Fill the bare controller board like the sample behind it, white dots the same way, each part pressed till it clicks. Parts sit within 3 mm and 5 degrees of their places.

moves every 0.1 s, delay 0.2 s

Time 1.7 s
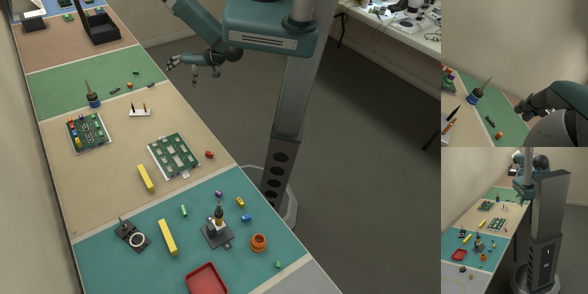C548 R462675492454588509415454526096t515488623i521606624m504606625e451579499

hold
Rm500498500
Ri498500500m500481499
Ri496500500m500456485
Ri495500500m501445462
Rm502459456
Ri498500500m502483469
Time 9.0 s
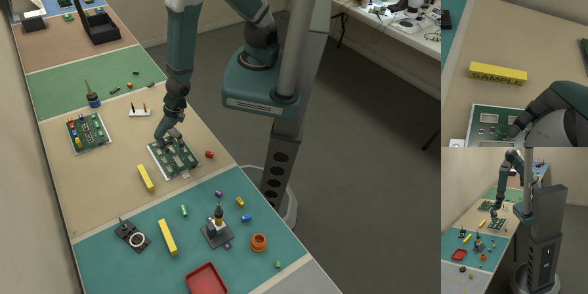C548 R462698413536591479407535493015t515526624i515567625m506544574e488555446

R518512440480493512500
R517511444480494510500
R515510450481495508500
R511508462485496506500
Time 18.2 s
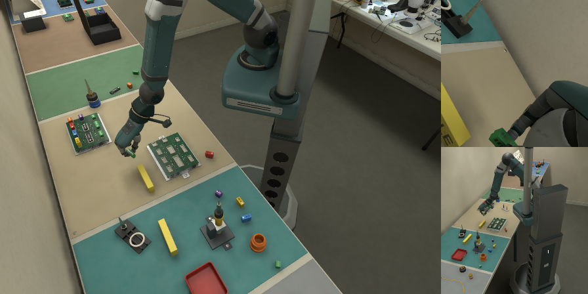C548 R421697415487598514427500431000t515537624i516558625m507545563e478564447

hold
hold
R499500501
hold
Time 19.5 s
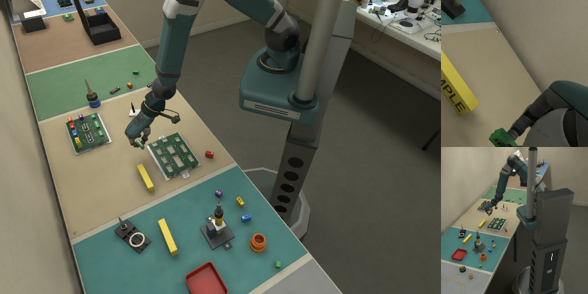C548 R431698425489598515419500442000t515537624i516558625m507545563e492565450

B438502463
R499500500 B442502466
B450502471
B459501477
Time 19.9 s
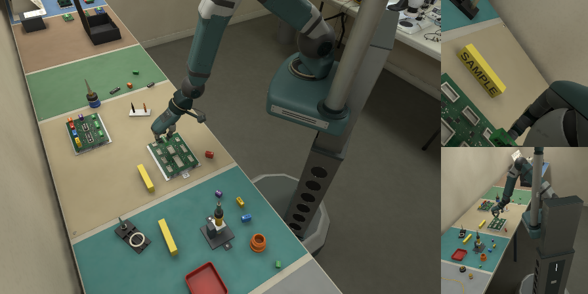C548 R453698429490598517412499452000t515537624i516558625m507545563e515565447

R499500501500500499500 B471501484
R499501500 B483500490
hold
hold
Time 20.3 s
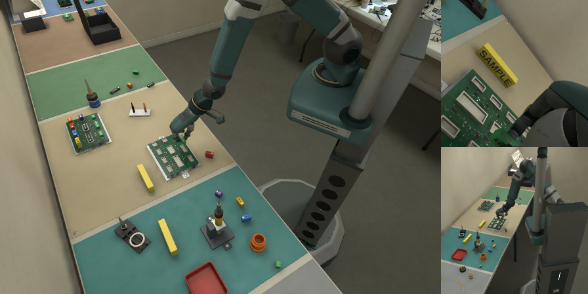C548 R467698430492598517409500458000t515537624i516558625m507545563e531565444

hold
hold
hold
R497508499502498501500
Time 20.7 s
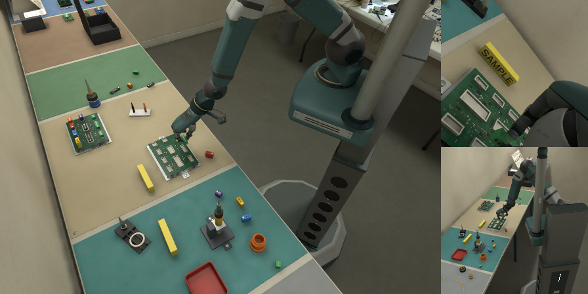C548 R468698431492598517409500459000t515537624i516558625m507545563e532565443

R493516499503496501500
R494518499502497501500
R498516500
R501510500
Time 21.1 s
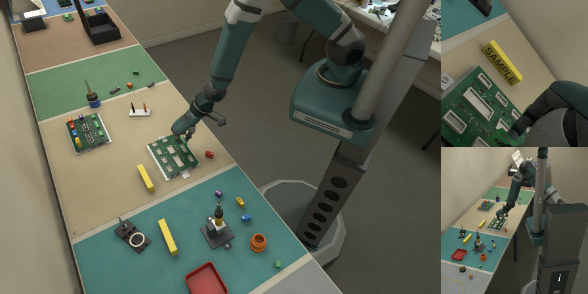C548 R466702430491598519410501456000t515537624i516558625m507545563e530568443

hold
hold
hold
R500500501501498501500
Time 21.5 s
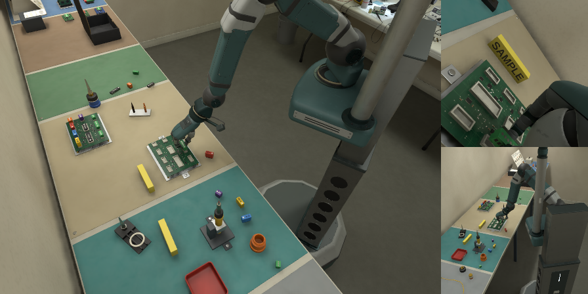C548 R466706430490598520411500455000t515537624i516558625m507545563e527572442

R499501502503497502500
R499504501502497501500
R500506500
R500506500
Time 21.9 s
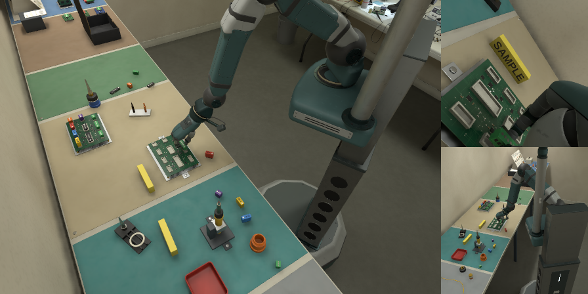C548 R466706431488597521412500453000t515537624i516558625m507545563e527572442

R500505500
R500505500
R500506500
hold
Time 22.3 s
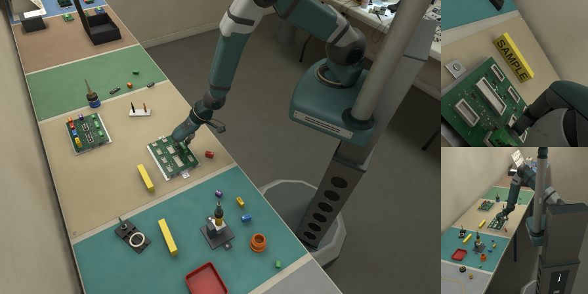C548 R466708431488597522412500452000t515537624i516558625m507545563e526574442

hold
R500507500t507539478i508464478
R500511500t507541477i508463477
R500515500t507541476i508463476
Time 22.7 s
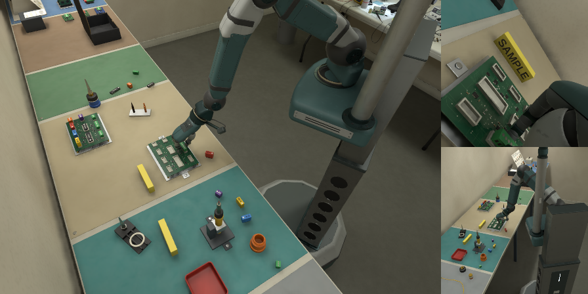C548 R466709431488597522412500452000t515536624i516557625m507545563e525574442

R499519500
R499518500
R500516500
R500507500
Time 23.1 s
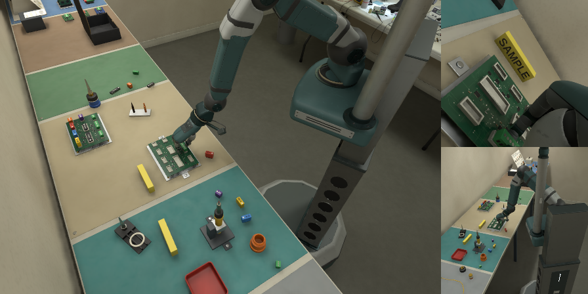C548 R466710431487597521412499452000t514536624i516556624m507545563e524576442

R500498500
R500497500
hold
hold
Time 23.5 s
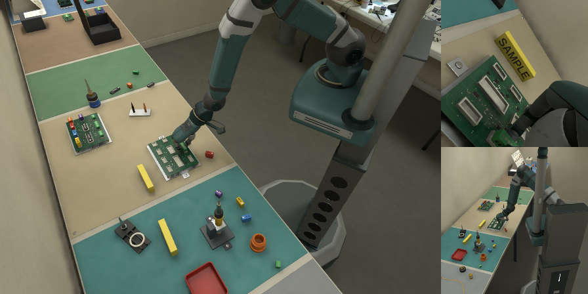C548 R466710431488597522412500452000t515535624i517556624m507545563e525575442

hold
Rt502523491i503480491
Rt500501500i500499500
Rt500498500i499502500
Rt499496500i497504500
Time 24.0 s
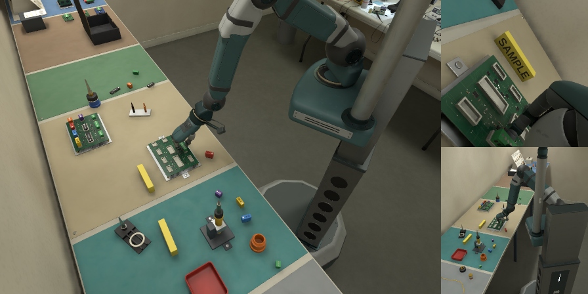C548 R465709431488597522412500452001t516535624i519556625m507545563e525575442

Rt499491499i498509500m500499503
Rt500491499i499511500m500497504
Rt500495500i499506500m500499506
Rm499500506
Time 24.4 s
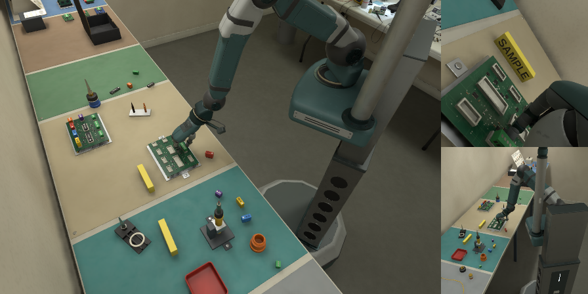C548 R466709431488597522412500452011t515528624i516564625m507544564e525574442

R500494500t500501501m499501506
R500484500t500501500m500501505
R501468500500501500500m500500502
R501451500499502499500m500500502
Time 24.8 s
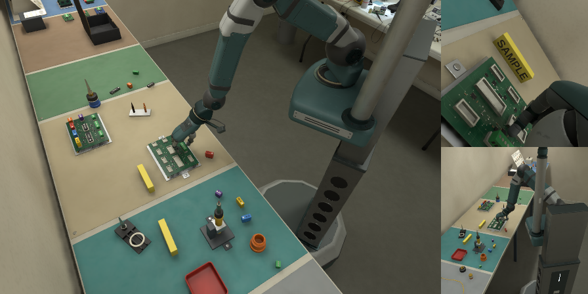C548 R466707431488597522412500452016t515525625i515568625m506543572e526574442

R503443501496506497500
R506445501491514493500
R509456501486522490500
R510471501484527488500
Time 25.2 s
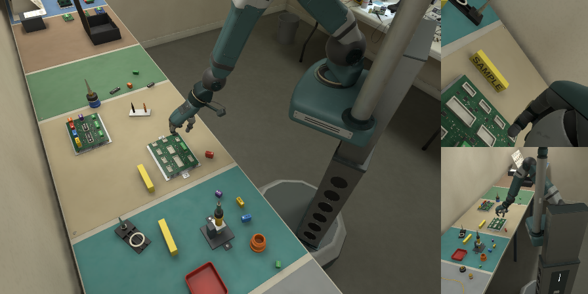C548 R467687431492598518409501458015t515526624i515568625m506543574e537560444

R512484502484529488500
R512492502484530488500
R513495502485531488500
R514498502486531488500
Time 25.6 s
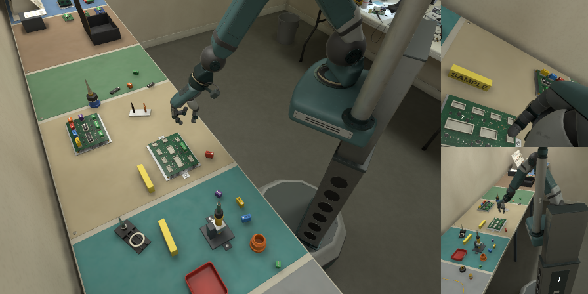C548 R472676430511599493401511495015t515525624i515568625m506543574e547551447

R514500501487532488500
R514501501488532488500
R515501501489533488500
R516501501490533489500
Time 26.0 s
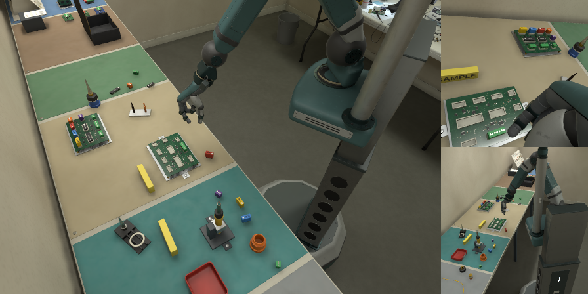C548 R478675429518593469410528532015t515525624i515568625m506543574e550549448

R516501501491533489500
R517502500492534488500
R517505500494534488500
R517509499495534489500
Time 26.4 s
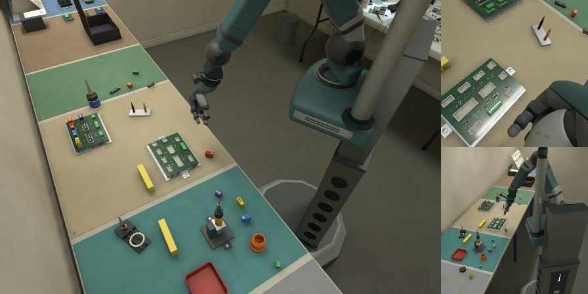C548 R485675429511583445445551567015t515526624i515568625m506543574e552548448

R518517499497534489500
R518527498498533489500
R515538498499529491500
R511550498500523493500
